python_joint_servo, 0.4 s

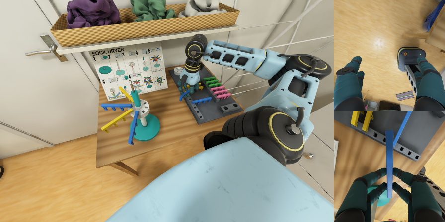R joints 108 91 -105 122 -87 92 24, 370 -376 166, 0 2 -100, -99 -12 0, 5, tips 19 -10 130, 19 11 130, -19 11 130, -19 -10 130. L joints 22 102 -10 123 -74 94 -60, 353 378 237, 0 0 -100, 0 -100 0, 112, tips 19 66 131, 19 -66 131, -19 -66 131, -19 66 131. Torso joints 631. Base. Head -38 54. Camera 109 -45 572, 46 -36 -81, -62 -79 0
right.servo_j([1.888, 1.592, -1.826, 2.127, -1.527, 1.614, 0.418])
right.gripper.move(0.005)
right.move_thumb(0.019, -0.010, 0.130)
right.move_index(0.019, 0.011, 0.130)
right.move_middle(-0.019, 0.011, 0.130)
right.move_ring(-0.019, -0.010, 0.130)
left.servo_j([0.384, 1.786, -0.181, 2.142, -1.288, 1.638, -1.050])
left.gripper.move(0.112)
left.move_thumb(0.019, 0.066, 0.131)
left.move_index(0.019, -0.066, 0.131)
left.move_middle(-0.019, -0.066, 0.131)
left.move_ring(-0.019, 0.066, 0.131)
torso.move(0.631)
base.move(0.000, 0.000, 0.000)
head.move(-0.663, 0.943)

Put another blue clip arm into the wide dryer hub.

right.servo_j([1.956, 1.235, -1.819, 2.019, -1.390, 1.616, 0.324])
right.gripper.move(0.000)
right.move_thumb(0.019, 0.008, 0.120)
right.move_index(0.019, -0.018, 0.112)
right.move_middle(-0.019, -0.019, 0.112)
right.move_ring(-0.019, 0.018, 0.112)
left.servo_j([0.389, 1.788, -0.187, 2.143, -1.287, 1.635, -1.051])
